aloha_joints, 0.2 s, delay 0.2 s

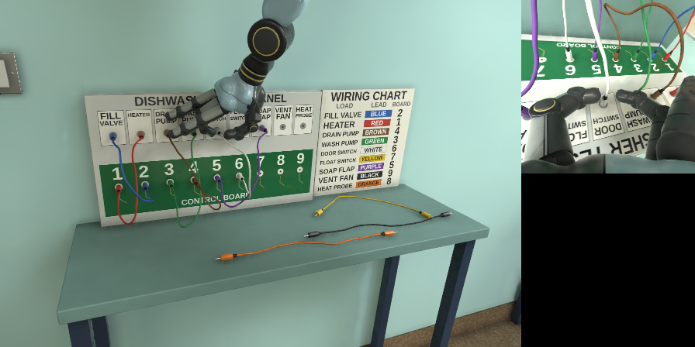R joints -11 45 -3 107 -26 -5 -38, 842 125 231, 54 10 -84, 20 95 24, 23, tips 0 -24 158, 30 123 159, 0 22 160, -30 122 159. Torso joints 704. Camera 118 626 450, 70 -62 -34, -66 -75 3
[-0.189, 0.784, -0.047, 1.863, -0.453, -0.094, -0.664, 0.15, 0.000, -0.024, 0.158, 0.030, 0.123, 0.159, 0.000, 0.022, 0.160, -0.030, 0.122, 0.159, 0.704]

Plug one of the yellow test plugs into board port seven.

[-0.195, 0.738, -0.047, 1.901, -0.452, -0.087, -0.662, 0.15, 0.000, -0.025, 0.159, 0.030, 0.126, 0.156, 0.000, 0.022, 0.160, -0.030, 0.125, 0.157, 0.704]
